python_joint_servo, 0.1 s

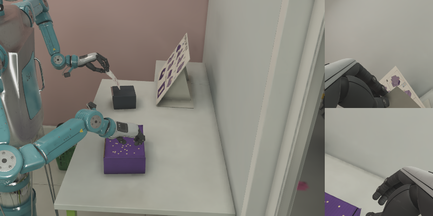R joints 23 49 -34 119 34 -50 59, 476 -169 182, 13 50 -86, 99 -2 13, 26, tips 15 27 124, 21 67 126, 4 68 126. L joints 14 92 -76 123 -72 -72 145, 377 423 201, 78 6 -62, -62 -5 -78, 0, tips 16 -40 123, 22 -49 125, 5 -51 125. Torso joints 370. Base. Camera 442 -1317 933, 11 87 -47, 99 -10 5
right.servo_j([0.394, 0.849, -0.599, 2.083, 0.600, -0.868, 1.027])
right.gripper.move(0.026)
right.move_thumb(0.015, 0.027, 0.124)
right.move_index(0.021, 0.067, 0.126)
right.move_middle(0.004, 0.068, 0.126)
left.servo_j([0.246, 1.598, -1.326, 2.149, -1.259, -1.251, 2.530])
left.gripper.move(0.000)
left.move_thumb(0.016, -0.040, 0.123)
left.move_index(0.022, -0.049, 0.125)
left.move_middle(0.005, -0.051, 0.125)
torso.move(0.370)
base.move(0.000, 0.000, 0.000)

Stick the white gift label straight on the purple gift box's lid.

right.servo_j([0.352, 0.826, -0.615, 2.028, 0.563, -0.799, 1.005])
right.move_index(0.021, 0.068, 0.126)
left.servo_j([0.267, 1.497, -1.293, 2.265, -1.194, -1.261, 2.310])
left.move_thumb(0.018, -0.053, 0.119)
left.move_index(0.020, -0.040, 0.121)
left.move_middle(0.005, -0.047, 0.123)
